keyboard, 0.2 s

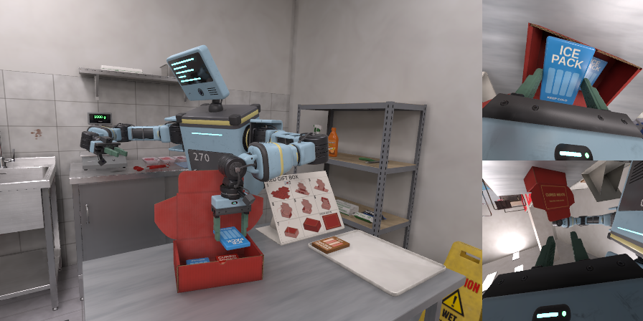R -496 167 1132, 86 20 -47, 47 3 88, 31. L -21 353 790, 1 100 1, -92 1 -40, 75. Base. Camera 480, 0 16 99, 100 -3 0

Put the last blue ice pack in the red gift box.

L> a48 f1 s12 e4 x5
